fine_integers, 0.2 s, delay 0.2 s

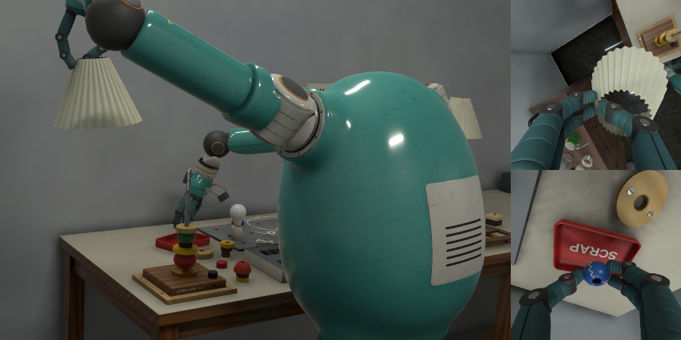R 610 -39 63, 29 17 -94, -50 87 1, 29, tips 0 -24 145, 12 22 146, -12 22 146. L 391 423 502, 13 17 -98, -61 -76 -22, 0, tips 0 9 145, 12 -6 147, -12 -6 146. Base. Camera -885 1181 601, 70 -69 -19, -69 -72 7
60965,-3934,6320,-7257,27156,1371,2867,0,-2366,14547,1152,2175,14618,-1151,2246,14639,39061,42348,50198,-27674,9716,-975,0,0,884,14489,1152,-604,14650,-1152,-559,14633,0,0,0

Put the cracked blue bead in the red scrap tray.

61326,-4222,5580,-7250,27119,1353,1371,0,-1533,14284,1151,1603,14467,-1152,1624,14478,39051,42374,50221,-27680,9719,-973,0,0,186,14159,1152,-40,14432,-1152,-43,14431,-11,-4,0
